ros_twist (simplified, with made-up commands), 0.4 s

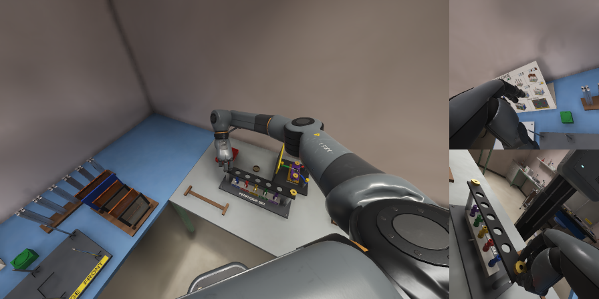R 522 -160 145, -6 0 -100, -98 19 6, 14, tips 13 31 123, 25 64 125, 6 59 123, -14 43 56. L 348 603 357, 0 1 -100, -23 -97 -1, 96, tips 17 13 122, 29 -106 123, 6 -107 125, -18 -107 121. Base. Head -17 48. Camera 126 -23 721, 64 -20 -74, -30 -95 0

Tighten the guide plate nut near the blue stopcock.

right_twist: {linear: {x: -0.003, y: 0.001, z: -0.001}, angular: {x: -0.03, y: -0.02, z: -1.23}}
right_gripper: {position: 0.000}
right_thumb: {thumb_x: 0.003, thumb_y: 0.001, thumb_z: -0.002}
right_index: {index_x: -0.002, index_y: -0.003, index_z: -0.002}
right_middle: {middle_x: 0.000, middle_y: 0.005, middle_z: 0.004}
right_ring: {ring_x: 0.000, ring_y: 0.000, ring_z: 0.000}
left_twist: {linear: {x: 0.000, y: 0.000, z: 0.000}, angular: {x: 0.00, y: 0.00, z: 0.00}}
left_gripper: {position: 0.096}
left_thumb: {thumb_x: 0.000, thumb_y: 0.000, thumb_z: 0.000}
left_index: {index_x: 0.000, index_y: 0.000, index_z: 0.000}
left_middle: {middle_x: 0.000, middle_y: 0.000, middle_z: 0.000}
left_ring: {ring_x: 0.000, ring_y: 0.000, ring_z: 0.000}
cmd_vel: {linear: {x: 0.000, y: 0.000}, angular: {z: 0.000}}
head: {pan: 0.00, tilt: 0.00}
